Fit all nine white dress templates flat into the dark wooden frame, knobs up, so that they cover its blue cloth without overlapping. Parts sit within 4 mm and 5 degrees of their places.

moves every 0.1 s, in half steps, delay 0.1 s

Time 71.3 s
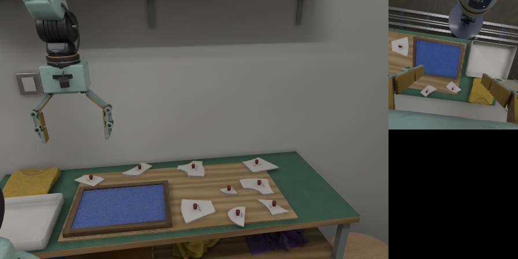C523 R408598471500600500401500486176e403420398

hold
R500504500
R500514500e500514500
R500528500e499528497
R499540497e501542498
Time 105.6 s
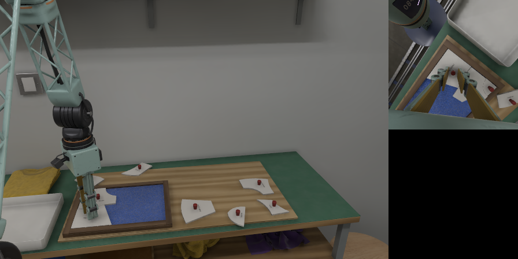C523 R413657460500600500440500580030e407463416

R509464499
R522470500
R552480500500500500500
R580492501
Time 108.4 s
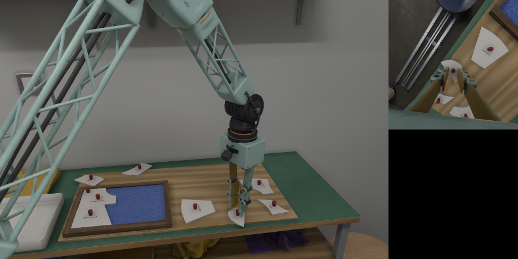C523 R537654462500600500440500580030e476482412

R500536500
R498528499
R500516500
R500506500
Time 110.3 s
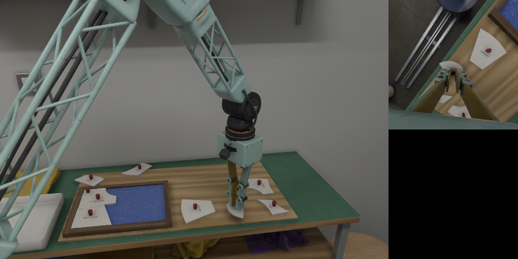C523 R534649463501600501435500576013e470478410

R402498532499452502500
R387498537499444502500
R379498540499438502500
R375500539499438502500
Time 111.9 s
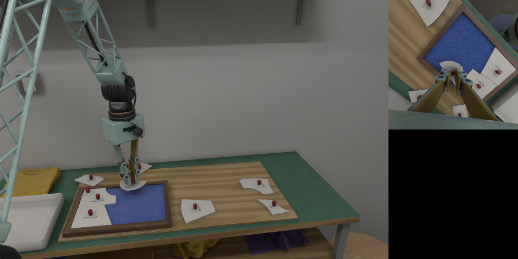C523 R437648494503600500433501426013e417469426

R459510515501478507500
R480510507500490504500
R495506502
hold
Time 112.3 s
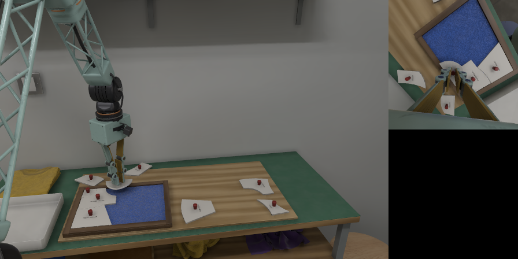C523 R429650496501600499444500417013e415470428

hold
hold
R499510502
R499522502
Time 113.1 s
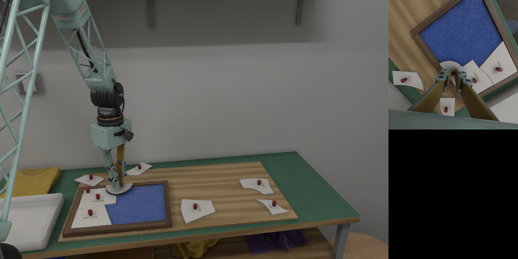C523 R429655496500600499444499417013e416473433

R498508499
R496504500
R496502500
R498502499
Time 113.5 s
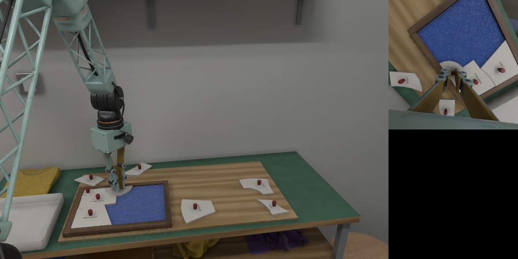C523 R428657496500600500444500417013e416473434

R500502500
hold
hold
R500502500500500500517
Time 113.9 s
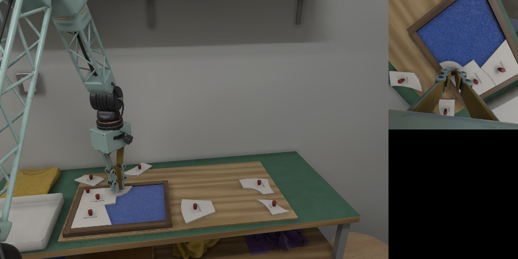C523 R428657496500600500444500417013e416473434

hold
hold
hold
hold
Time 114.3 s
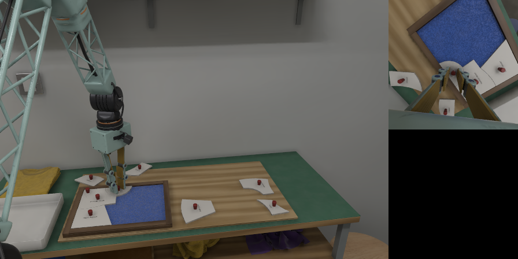C523 R428657496500600500444500417030e416473434

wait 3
R500488500
R502474501
R510464502
R523466503
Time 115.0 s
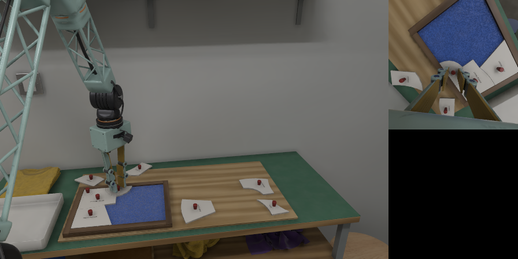C523 R428654496500600500444500417030e416471430

R550480504
R578492507
R605502509
R622500510
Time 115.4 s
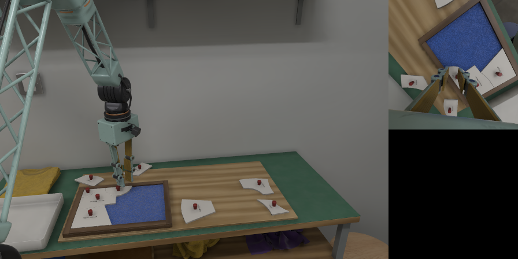C523 R440650498499600500444500417030e424472429

R632502510
R634502511
R634500511
R634500511
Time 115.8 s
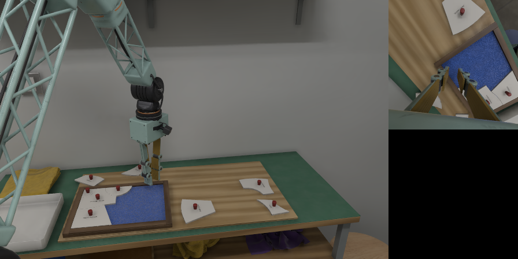C523 R467650500498600500444498417030e439476431

R636502512
R634502511
R634502511
R634502511
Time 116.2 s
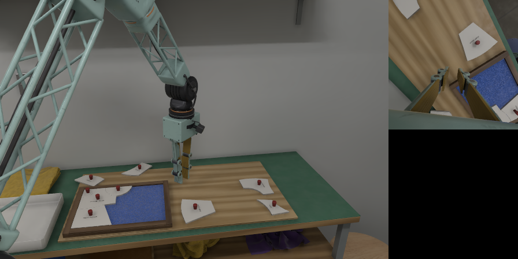C523 R495650502498600499444498417030e455483432

R635502514
R633502513
R634502511
R636502512
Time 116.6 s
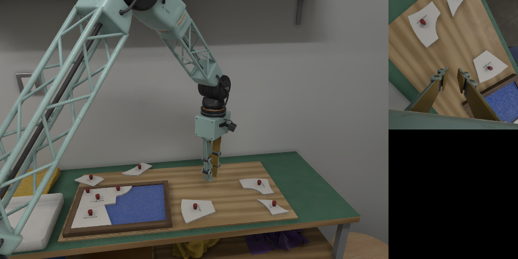C523 R523650505498600499444498417030e470492434

R634504511
R630504511
R619510511
R602516510
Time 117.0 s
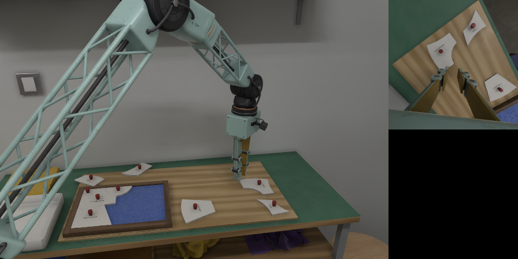C523 R550650507498600499444498417030e485504436

R573520507
R544516503
R518508503
hold
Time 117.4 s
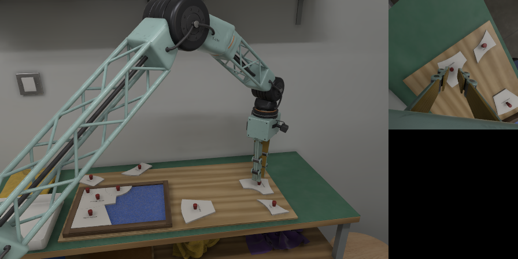C523 R564653508498600499444498417030e492510437

hold
hold
R499514502
R499528502
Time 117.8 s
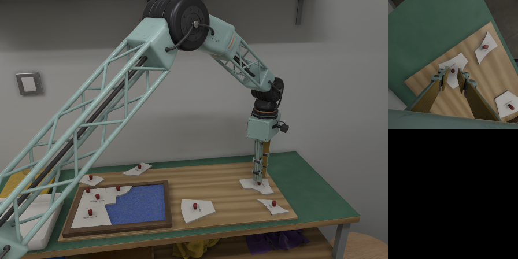C523 R564653508500600500444500417030e491510437

R501536503
R500528500
R500516500
hold
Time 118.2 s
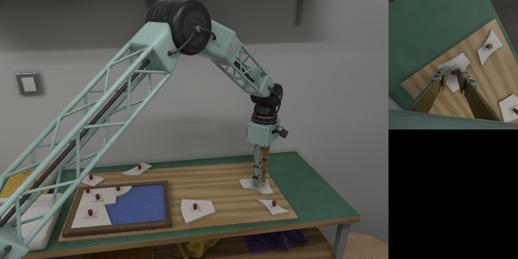C523 R564660508500600499444499417030e492513439

hold
R500500500500500500470
hold
hold
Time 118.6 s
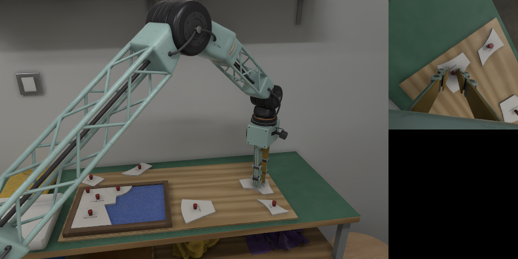C523 R564660508500600500444500417026e492513439

hold
hold
hold
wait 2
R500482500
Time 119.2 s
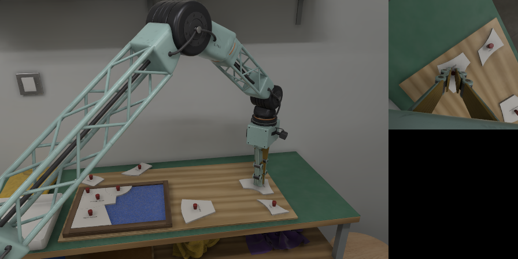C523 R564660508500600500444500417013e492513439

R498462499
R488442497500504500500
R472438495500512500500
R442456489500522500500
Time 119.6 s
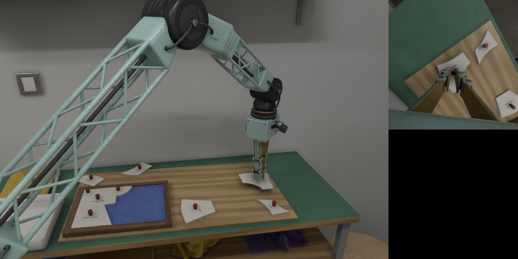C523 R561650508500600500440500420013e488506436

R415480486499532502500
R389498481499542502500
R373498477498548504500
R367496476498550504500
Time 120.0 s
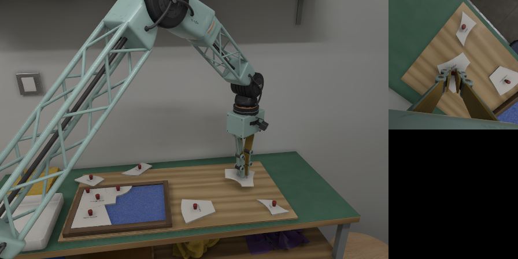C523 R540648504502600501420502440013e475494432

R367498476498550504500
R367498476498550506500
R367500476498550506500
R369500477498552506500
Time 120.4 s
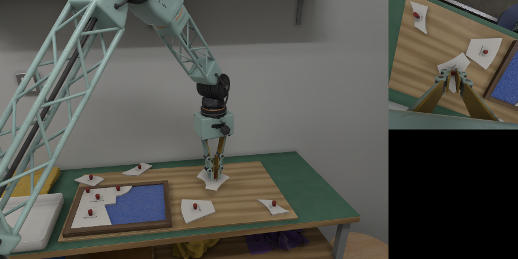C523 R512648499502600501404502473013e459482429

R367500476498552506500
R367498476498552506500
R366498478498550506500
R367500476498550506500
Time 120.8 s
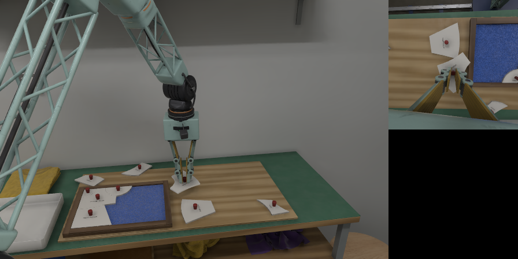C523 R484648494502600501401502511013e444474426

R367500476498550506500
R369500477500550506500
R376500480500548506500
R395504482500540506500
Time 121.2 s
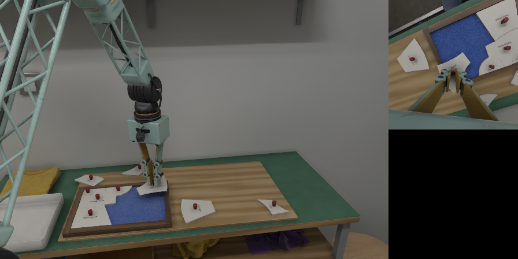C523 R457648489502600501411502546013e429469423

R419510486498530506500
R453512493500518506500
R478510500500508506500
R496504500
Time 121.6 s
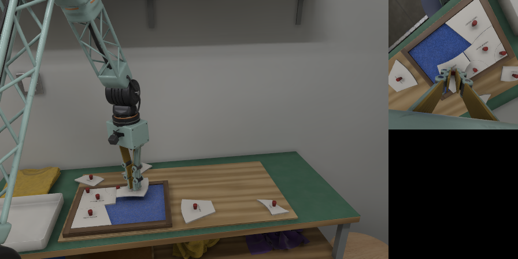C523 R445650487501600500419500559013e424468423

R499502502499500502500
hold
hold
R502510501
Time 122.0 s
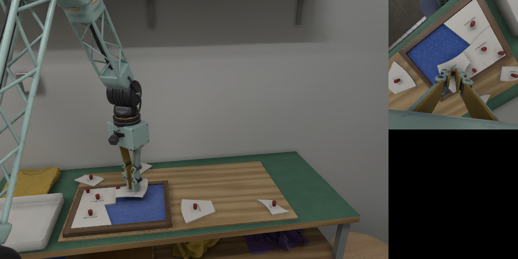C523 R445650487500600500419500559013e424468423

R500522500
R500528500
R498524499
R500516500
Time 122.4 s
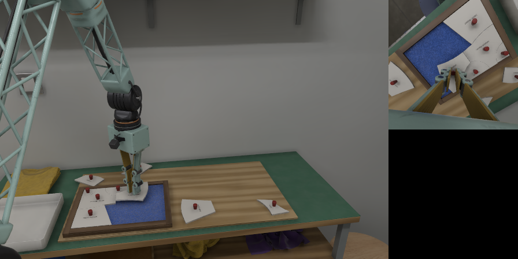C523 R445655487500600500419500559013e425471427

R500512500
R497508501
R495506502
R497504503
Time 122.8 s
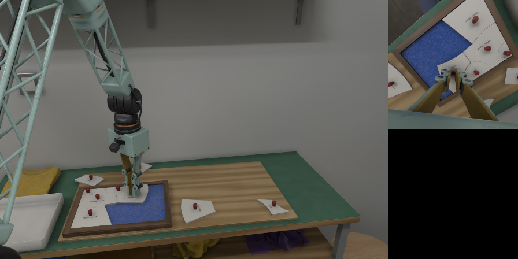C523 R445657487500600500419500559013e426472429

R499504502500500500517
hold
hold
hold
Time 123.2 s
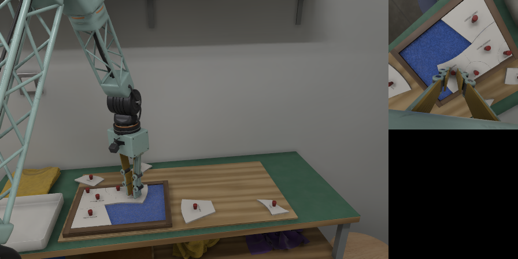C523 R444657488500600500419500559030e426472429

hold
hold
R500484500
R500466500
R498450504
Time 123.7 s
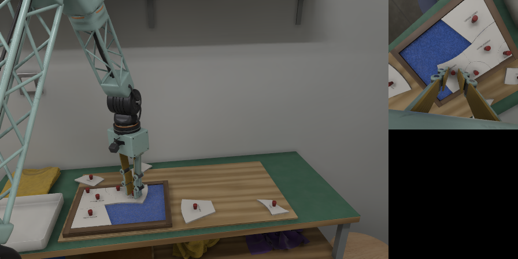C523 R445655488500600500419500559030e425470427

R497448516
R494464539
R491486562
R488500580
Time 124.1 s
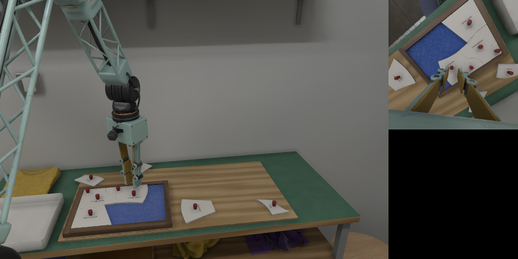C523 R444646493500600500419500559030e422469425

R488502580
R491502563
R494502541
R496498520
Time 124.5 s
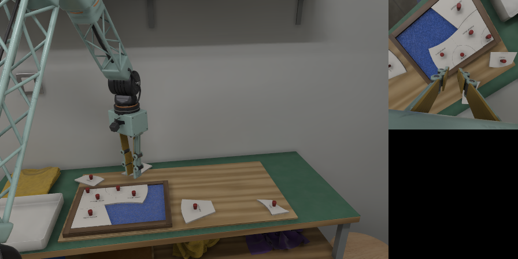C523 R442647507500600498419501559030e422474433

R500500506
hold
hold
hold
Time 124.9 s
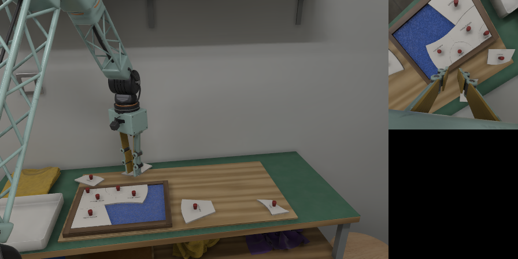C523 R441647509500600499419500559030e421474433

B500507500
B500518500
B500532500
B500544500
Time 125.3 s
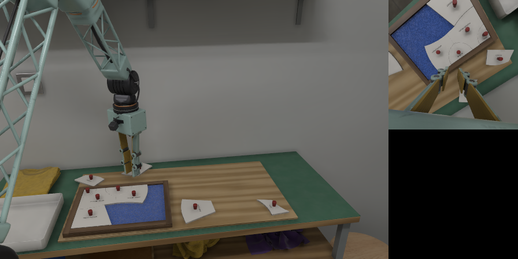C523 R437647508499600500419500559030e415474432

B500553499
B500559499
B500561500
B500561500
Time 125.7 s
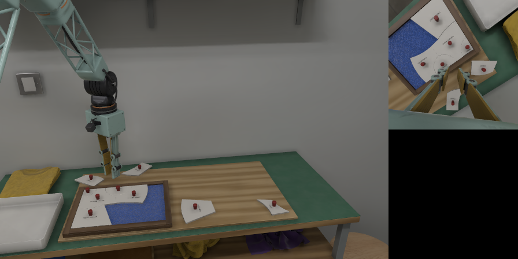C523 R415647505500600500419500559030e392474429

B500557500
B500550499
B500539500
B500527500
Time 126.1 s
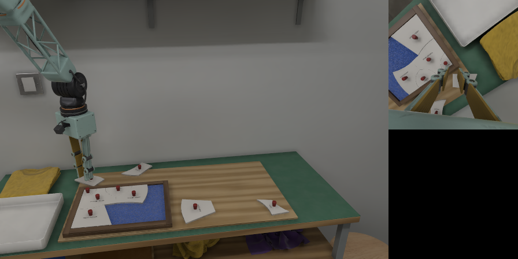C523 R392647502500600500419500559030e371474426

B500514500
hold
hold
hold
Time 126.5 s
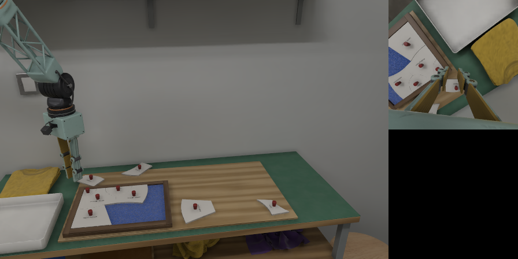C523 R387647501501600500419500559030e367474425

hold
hold
R502502510
R508504523
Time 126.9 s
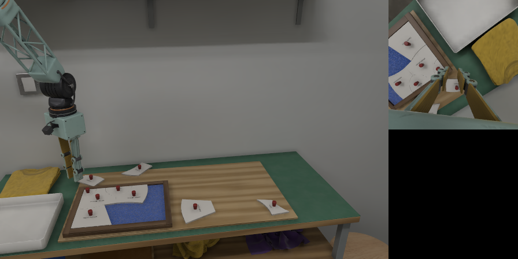C523 R388647501500600500419500559030e368474426

R516510546
R521514563
R525522575
R524526573
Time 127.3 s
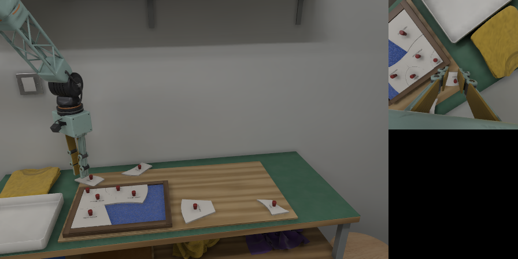C523 R392649513500600499419500559030e370480434

R518526555
R509518534
R505508515
hold
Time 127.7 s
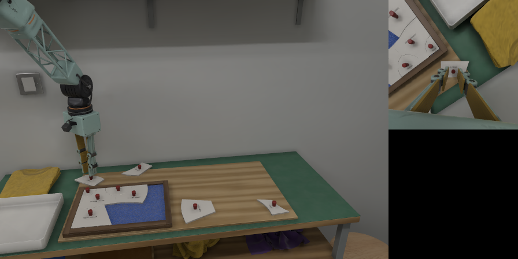C523 R394653522500600499419500559030e372486441

hold
hold
R498514499
R498528499
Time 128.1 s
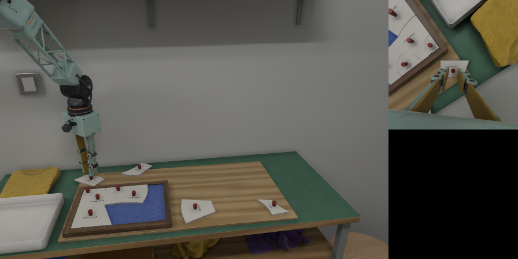C523 R394654521500600500419500559030e372486441

R498536499
R499530497
R501516498
hold
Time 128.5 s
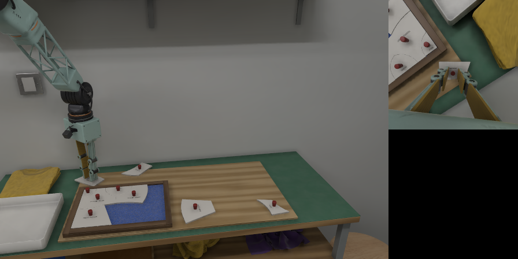C523 R394660521500600500419500559030e373489444

R500498500
R499500502500500500470
hold
R500500500
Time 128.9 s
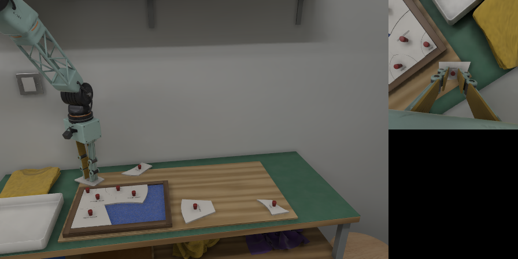C523 R394660521500600500419500559019e373489444

hold
hold
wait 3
R500482500
R501462498
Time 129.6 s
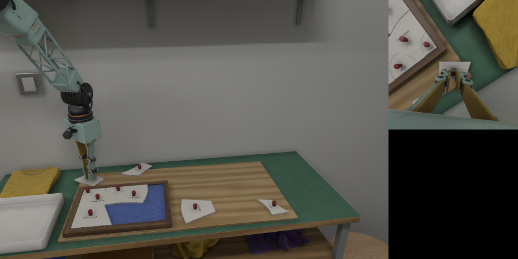C523 R394659521500600500419500559013e373488444

R508442490500498500500
R521440481500494500500
R544456462499488502500
R565480443497484501500
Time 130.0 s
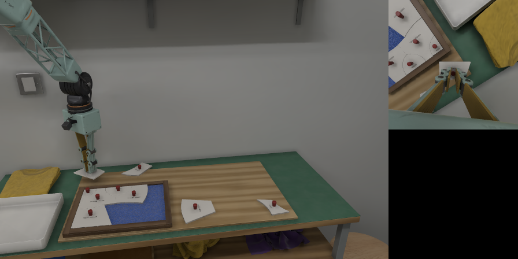C523 R398648517500600501417500555013e374481435

R587498426497480501500
R597500415498476499500
R603500411499474497500
R601500410497474497500
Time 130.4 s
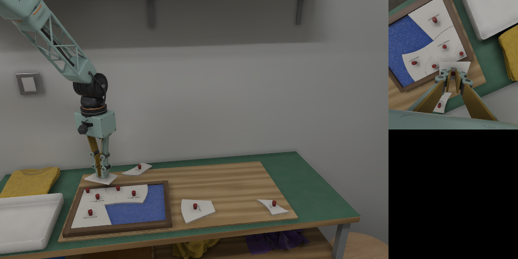C523 R418647501499600501409498540013e384478425

R601500410497474497500
R601500410497474497500
R603500411497476497500
R603500411495476496500
